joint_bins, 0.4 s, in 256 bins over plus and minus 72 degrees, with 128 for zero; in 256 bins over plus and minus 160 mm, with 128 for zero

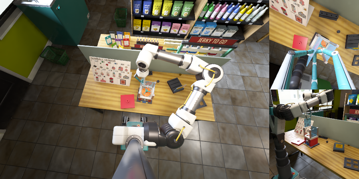R joints 115 34 -98 107 -71 90 -8, 427 -47 363, 2 -1 -100, -18 -98 0, 0, tips 0 -6 198, 5 4 198, -3 4 198. Torso joints 366. Base. Camera 59 -4 1125, 36 1 -93, 3 -100 0

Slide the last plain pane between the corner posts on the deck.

128 128 126 129 128 126 128 58 128 128 128 128 128 128 128 128 128 128 128 128 128
